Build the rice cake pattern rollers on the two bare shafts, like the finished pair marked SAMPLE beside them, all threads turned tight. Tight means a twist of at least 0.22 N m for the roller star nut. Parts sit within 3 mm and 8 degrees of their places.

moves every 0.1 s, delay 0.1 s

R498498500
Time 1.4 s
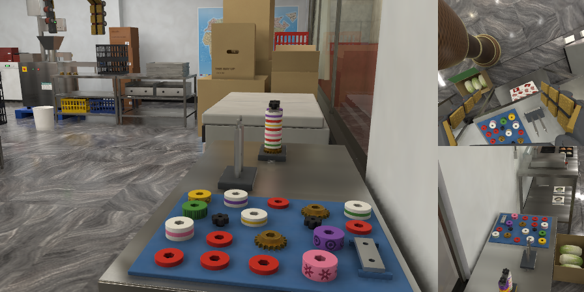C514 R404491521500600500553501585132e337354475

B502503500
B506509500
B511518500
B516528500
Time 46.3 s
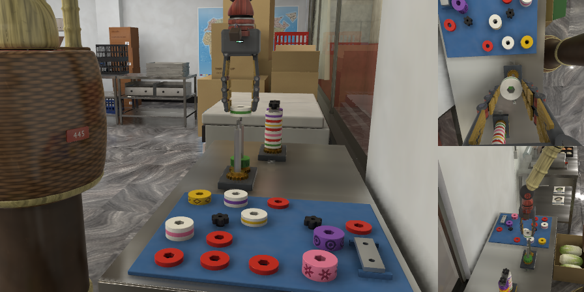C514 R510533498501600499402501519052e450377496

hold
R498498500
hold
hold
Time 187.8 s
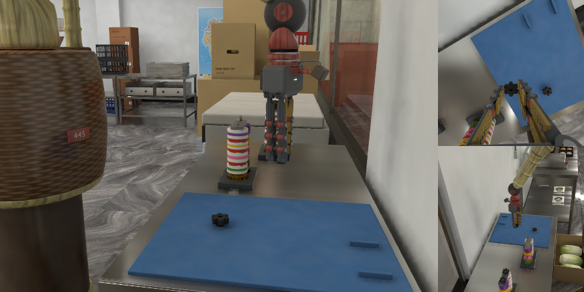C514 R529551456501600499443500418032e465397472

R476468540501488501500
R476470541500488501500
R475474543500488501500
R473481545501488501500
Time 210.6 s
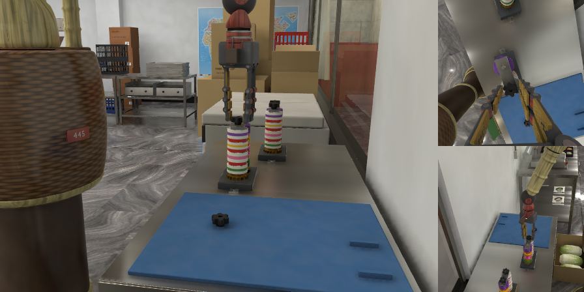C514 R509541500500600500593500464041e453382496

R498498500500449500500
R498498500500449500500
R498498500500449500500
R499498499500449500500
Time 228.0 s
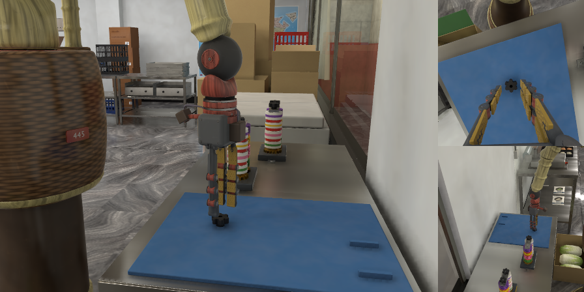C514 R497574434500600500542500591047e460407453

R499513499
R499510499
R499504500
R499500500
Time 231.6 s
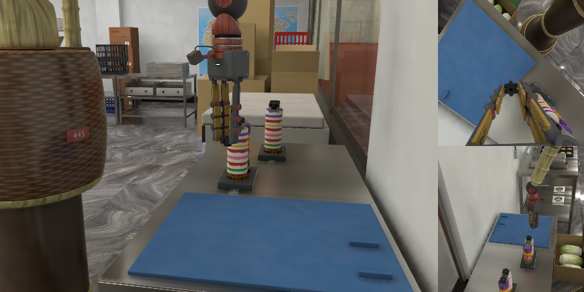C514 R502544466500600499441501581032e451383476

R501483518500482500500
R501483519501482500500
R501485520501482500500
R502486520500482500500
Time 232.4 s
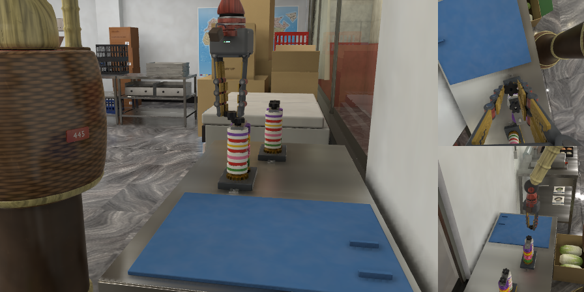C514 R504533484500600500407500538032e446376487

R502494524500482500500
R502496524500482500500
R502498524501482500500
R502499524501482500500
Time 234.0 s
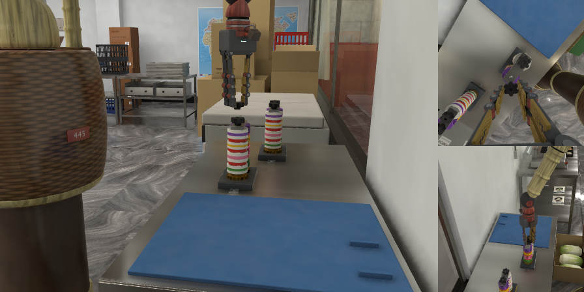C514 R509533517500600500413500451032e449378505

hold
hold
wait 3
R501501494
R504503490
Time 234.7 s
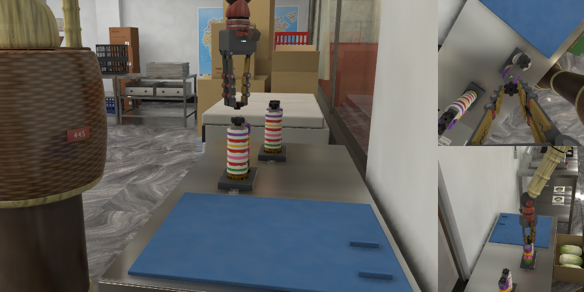C514 R509533517500600500413500451032e449378505

R504504490
R503503492
R501503496
R499503499
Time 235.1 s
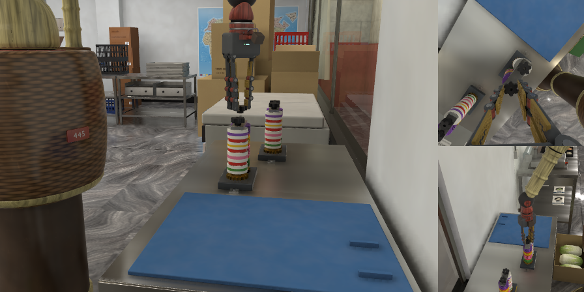C514 R512536513499600500413500451032e451380503

R498505500
R498506500
R499505499
R499504499
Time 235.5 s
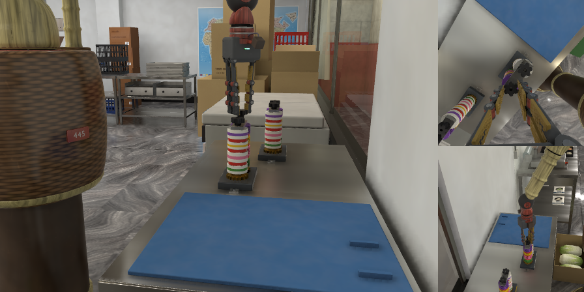C514 R512538513500600500413500451032e452382504

hold
hold
R499500500500522499500
R499500499500544499500
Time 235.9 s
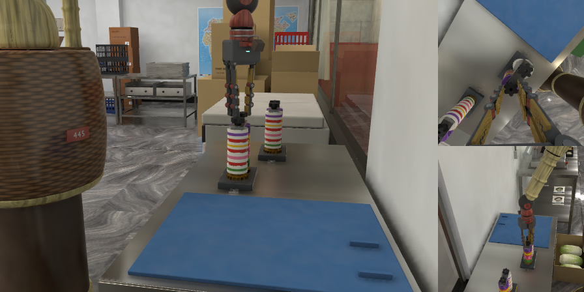C514 R512539513500600500413500451032e453382504

R499500499500552500500
R499500499500552500500
R499500499500553500500
R499500499500553500500
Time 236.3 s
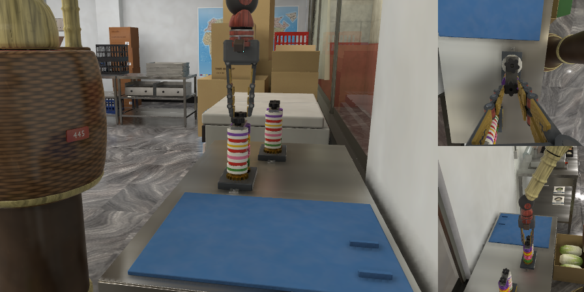C514 R512539513500600500402500519032e453382504

R499500499500553500500
R499500499500553500500
R499500499500553500500
R499500499500552500500
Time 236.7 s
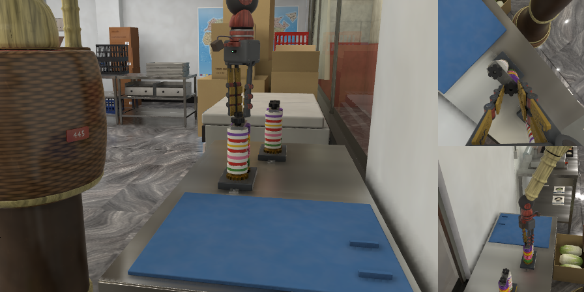C514 R512539513500600500453500588032e453383504

R498500499500552500500
R498500499500553500500
R498500499500553500500
R498500499500553500500
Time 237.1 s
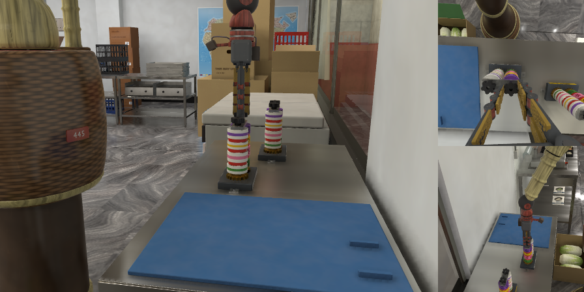C514 R512539513500600500519500598032e453383504

R498500499501553500500
R498500499501553500500
R498500500500553500500
R498500500500553500500
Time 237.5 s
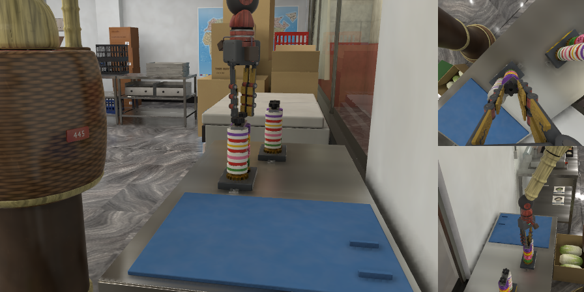C514 R512539513499600500583500555032e453383504

R498500500500553500500
R498500500500553500500
R498500500500553500500
R498500500500551500500
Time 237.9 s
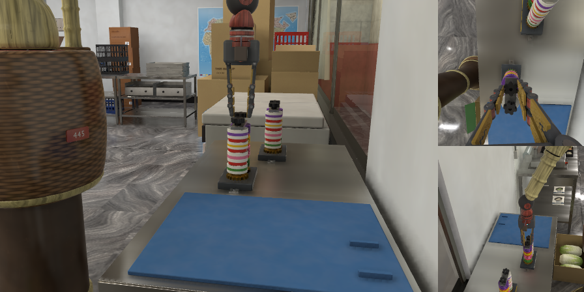C514 R512540513500600500598500480032e453383504

R498500500500542500500
R499500500500531500500
R499500500500518500500
hold
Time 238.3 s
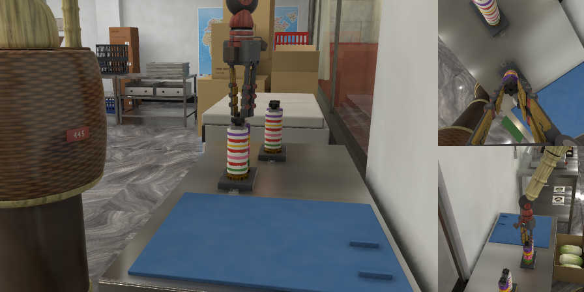C514 R512540513500600500568500427032e453383504

hold
hold
R499498500
hold
hold
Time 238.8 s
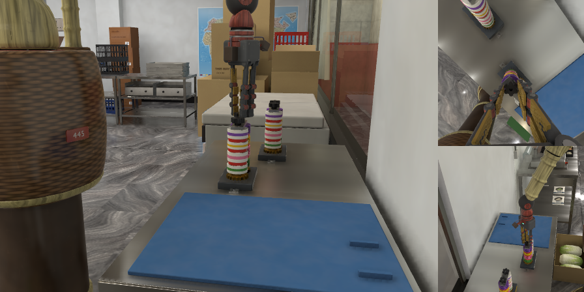C514 R512540513500600500564500423032e453383504

hold
R498498500
hold
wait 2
R498498500500500500510
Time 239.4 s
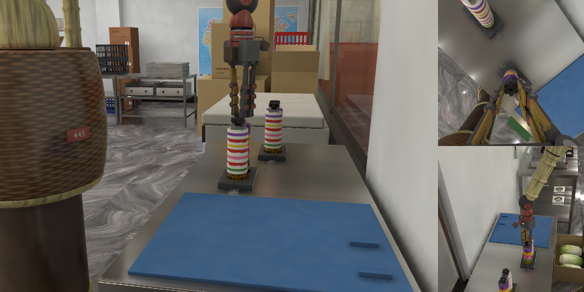C514 R512540513500600500564500423032e453382504

R498498500500500500509
hold
hold
hold
hold
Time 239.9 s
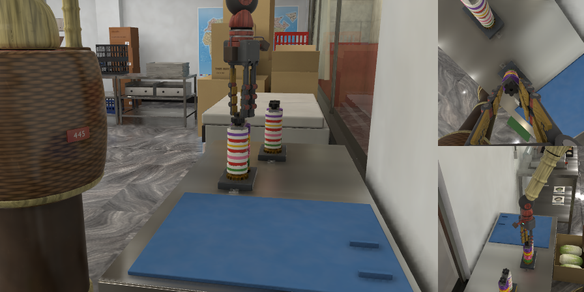C514 R511539513500600500564500423041e453382504

R499499499500495500500
R499499499500476500500
R499500499500457499500
R499499500500449499500
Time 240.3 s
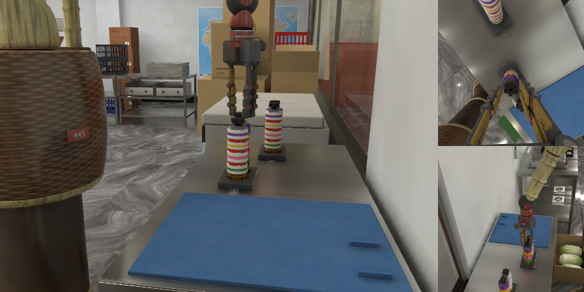C514 R512540513500600500580500441041e453383504

R498498500500448500500
R499498500500447500500
R499499499500447500500
R498498499500447500500
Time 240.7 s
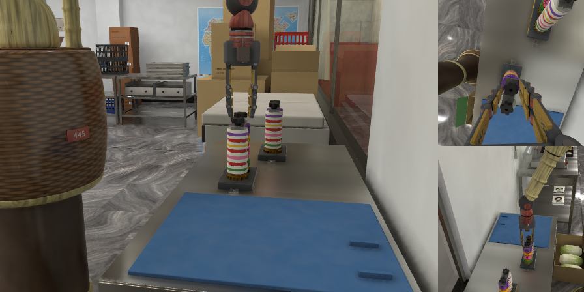C514 R512540513500600500597500525041e453383504

R498498500500447500500
R498498500500448500500
R499498500500448500500
R499498499500447500500
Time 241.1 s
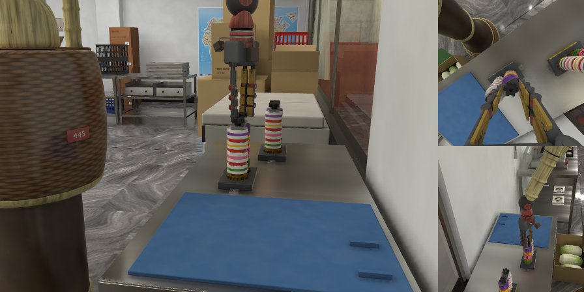C514 R512540513500600500558500581041e453383504

R498498499500447500500
R498499499500448499500
R499498500500448499500
R498498500500447500500
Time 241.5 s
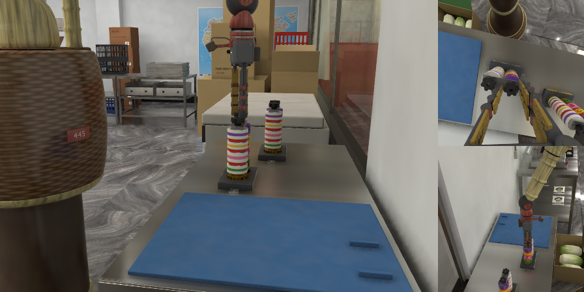C514 R512540513500600500483500598041e453383504

R499498500500447500500
R499499499500447500500
R499498499500447499500
R498498500500448499500
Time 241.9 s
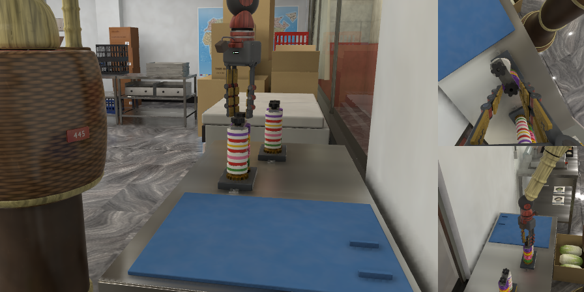C514 R512540513500600500412500547041e453383504

R498498500500450499460
R498498500499459500500
R498498500499471500500
R499498500500485500500
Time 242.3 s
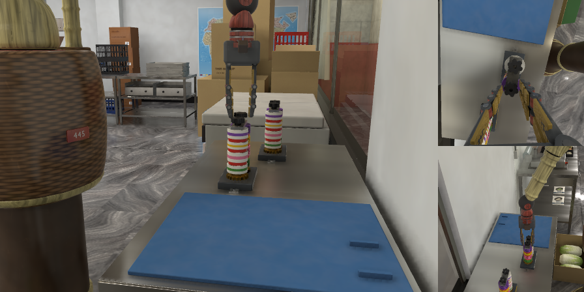C514 R512540513500600499401500488039e453383504

hold
R499498499
R499498499500500499500
hold
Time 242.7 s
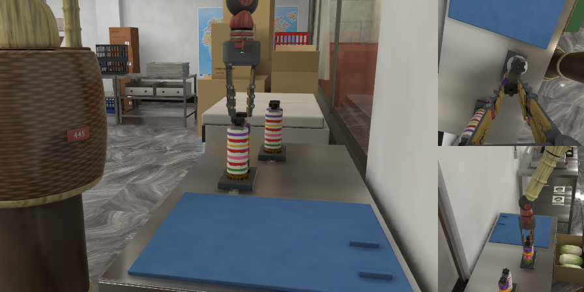C514 R512540513500600500401500484033e453383504

hold
R499498499500522500500
R499498499500544500500
R499498499500553500500
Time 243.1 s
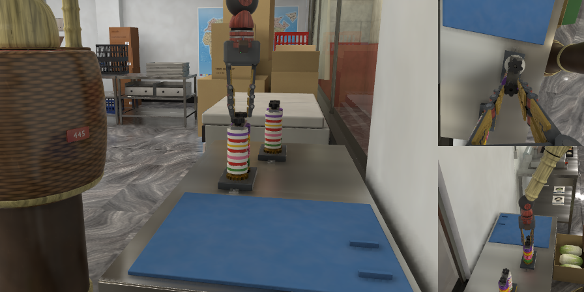C514 R512540513500600500400500506032e453383504

R499498499500553500500
R499498499500553500500
R499498499500554500500
R498498499500554500500
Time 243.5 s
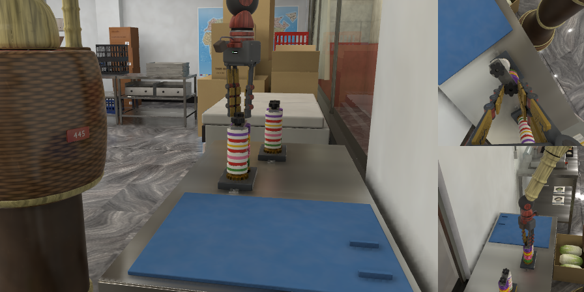C514 R512540513500600500434500575032e453383504

R498498499500553500500
R498498499500553500500
R498498499500553500500
R498498499500553500500
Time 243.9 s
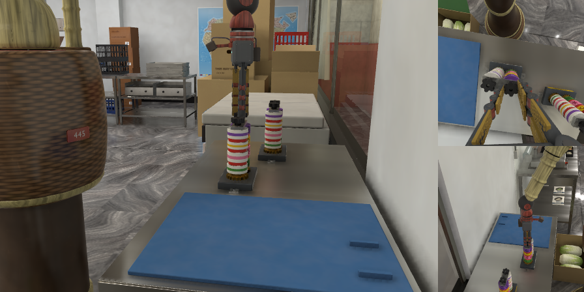C514 R512540513499600500508500600032e453383504

R498498500500553500500
R498498500500553499500
R498499500500552499500
R498498500500552500500
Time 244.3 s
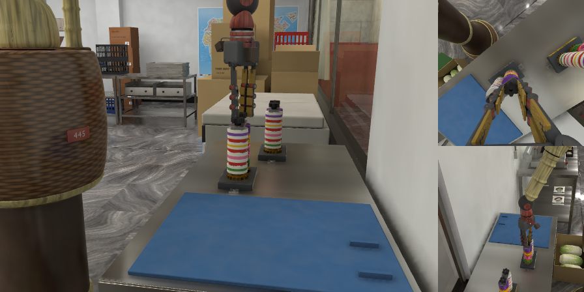C514 R512540513499600500583501556032e453383504

R499498500500553500500
R499498500500553500500
R499498500500553499500
R499498500500553500500
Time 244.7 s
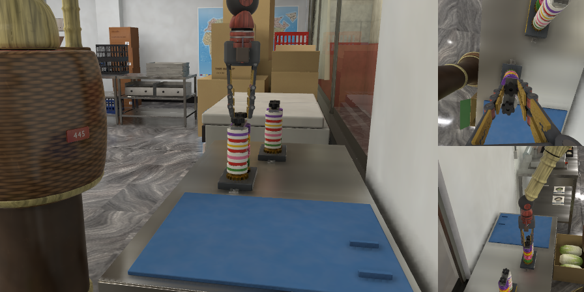C514 R512540513500600500599500490032e454383504

R499498500500551500500
R499498500500542499500
R499498500500531500500
R499498500500517500500
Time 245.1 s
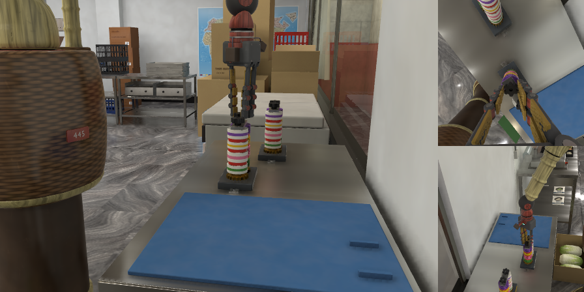C514 R512540513500600500571500429032e453383504

hold
hold
R499498500500500499510
R499498500500500499509
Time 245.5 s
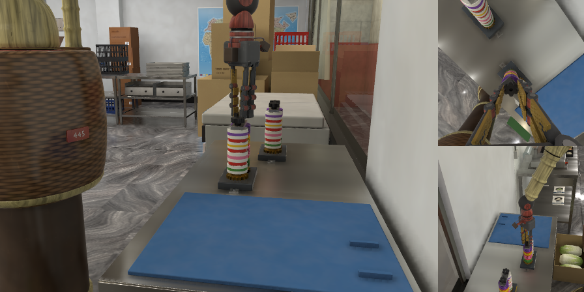C514 R512540513500600500563500423032e454383504

hold
hold
hold
hold
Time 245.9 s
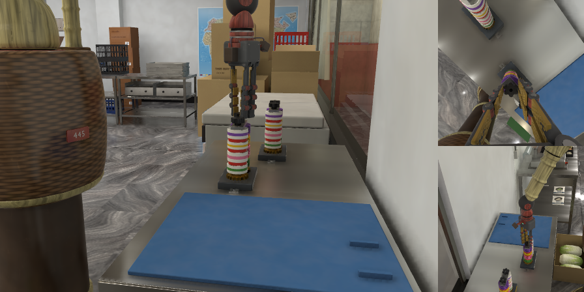C514 R512540513500600500563500423042e453383504

R498499499500496500500
R498499499500478500500
R498498499500458500500
R498498500500449500500
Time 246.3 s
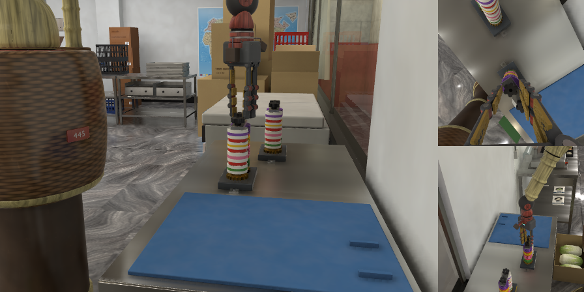C514 R512540513500600500579500439042e453383504

R498498500500448500500
R498498500500447500500
R498498499500447500500
R498498499500448500500
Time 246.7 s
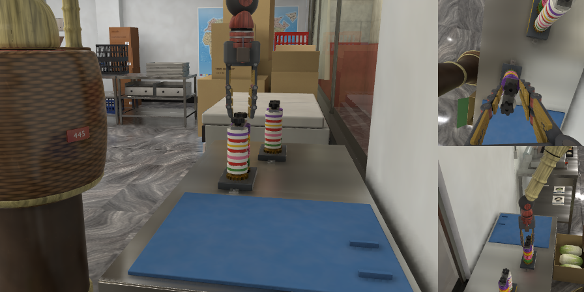C514 R512540513500600500599500514042e453383504

R499498499500448500500
R499498500500447500500
R498499500500447500500
R498499500500447500500
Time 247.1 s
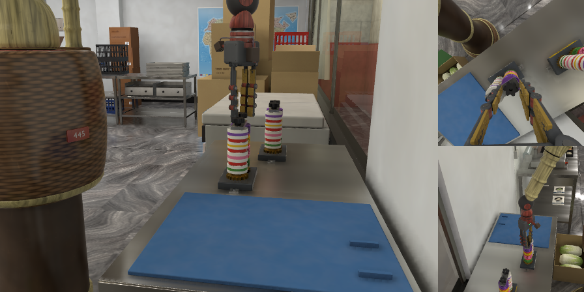C514 R512540513500600500551500586042e454383504

R498498499500447500500
R499498499500448499500
R499498500500448499500
R498498500500447500500
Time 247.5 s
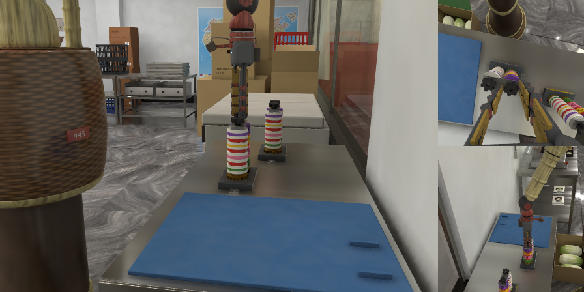C514 R512540513500600500485500599042e453383504

R498498500500447500500
R499498499500448500500
R499498499500448500500
R499498500500447499500
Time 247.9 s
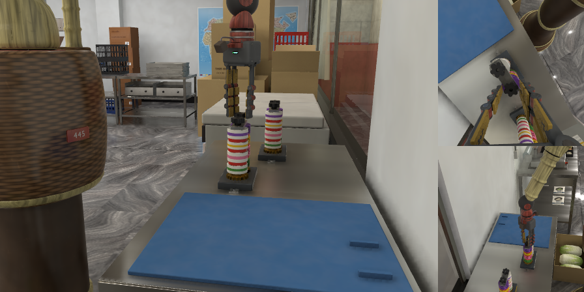C514 R512540513499600500413500550042e454383504

R498499500500449499460
R498498500500458500460
R498498500500469500460
R499498499500483499500
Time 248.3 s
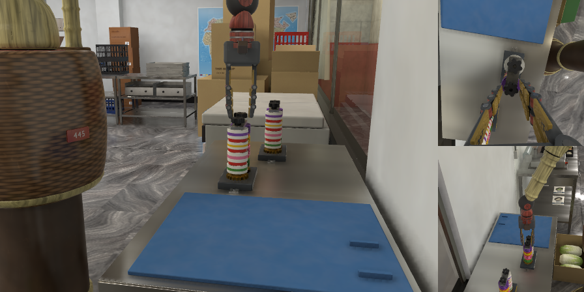C514 R512540513500600500400500493041e453383504

R498498499500494499462
hold
R499498499500501500500
hold
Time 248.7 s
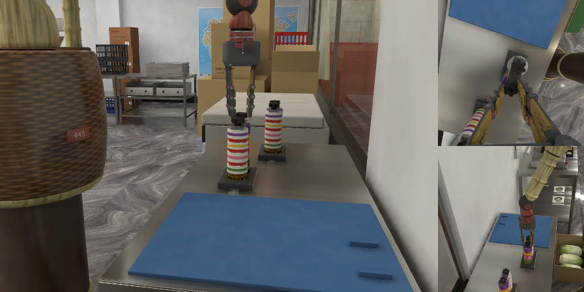C514 R512540513500600500401500483033e453383504

hold
hold
hold
R499498500500522500500
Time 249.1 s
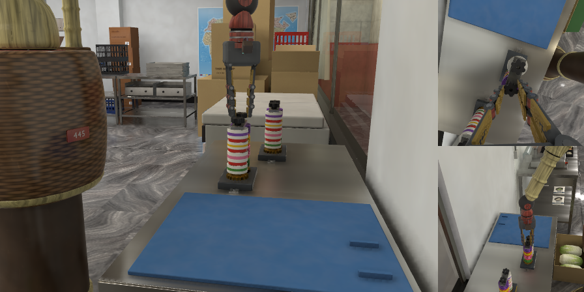C514 R512540513500600500401500484032e453383504

R499498500500544500500
R499498499500552500500
R499498499500553500500
R499498499500553500500
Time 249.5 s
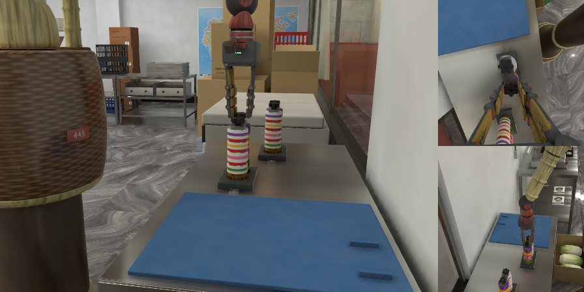C514 R512540513500600500410500544032e453383504

R499498499500553500500
R499498499500553500500
R499498499500552500500
R499498499501552500500
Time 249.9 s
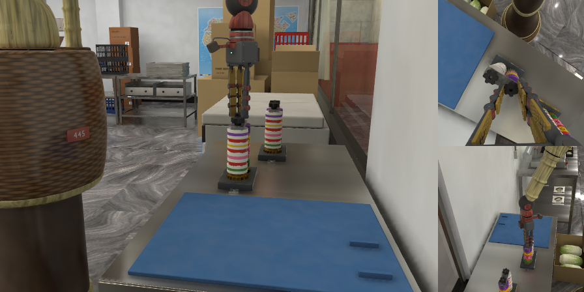C514 R512540513500600499469500595032e453383504

R499498499501553500500
R499498499501553500500
R499498500501553500500
R499498500501553500500
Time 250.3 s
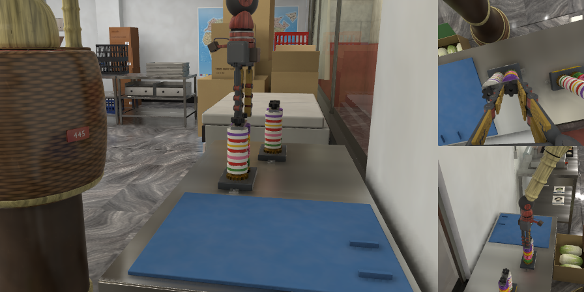C514 R512540513500600499546501589032e454383504

R499498500501553500500
R499498500501553500500
R499498500500553500500
R499498500500553500500
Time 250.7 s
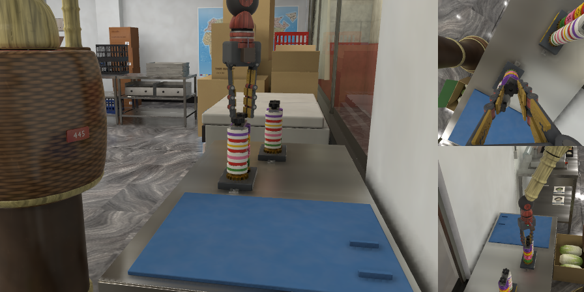C514 R512540513499600500596501529032e454383504

R499498500500552500500
R499498500500552500500
R499498500500551500500
R499498500500543499500
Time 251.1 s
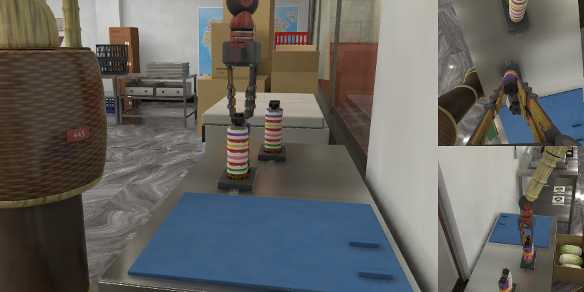C514 R512540513499600500588500453032e454383504

R499498500500531499500
R499498500500517500500
hold
hold
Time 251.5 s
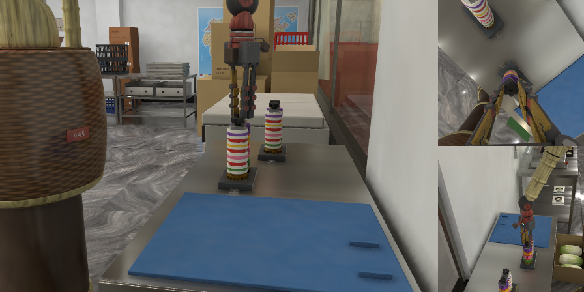C514 R512540513499600500563500422032e454383504

R499498500500500499510
R499498500500500499509
hold
hold
R498498499500499500500
